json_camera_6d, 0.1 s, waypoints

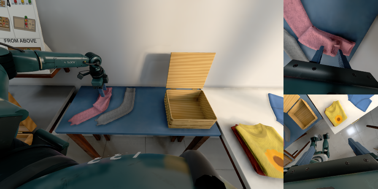R 417 -69 93, 0 70 72, 92 28 -27, 110. L -229 -17 685, 0 70 72, -3 -72 70, 45. Base. Head 23 46. Camera 531, 0 -70 -72
{"right": {"position": [0.417, -0.069, 0.093], "rotation": [0.389, -0.662, 0.641, 0.921, 0.279, -0.271], "gripper": 0.110}, "left": {"position": [-0.229, -0.017, 0.685], "rotation": [-0.999, 0.025, -0.020, -0.032, -0.718, 0.696], "gripper": 0.045}, "base": [0.000, 0.000, 0.000], "head": [0.398, 0.801]}

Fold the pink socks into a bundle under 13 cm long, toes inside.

{"right": {"position": [0.417, -0.069, 0.093], "rotation": [0.389, -0.662, 0.641, 0.921, 0.279, -0.271], "gripper": 0.110}, "left": {"position": [-0.230, -0.018, 0.668], "rotation": [-1.000, 0.013, -0.009, -0.015, -0.722, 0.692], "gripper": 0.052}, "base": [0.000, 0.000, 0.000], "head": [0.396, 0.800]}
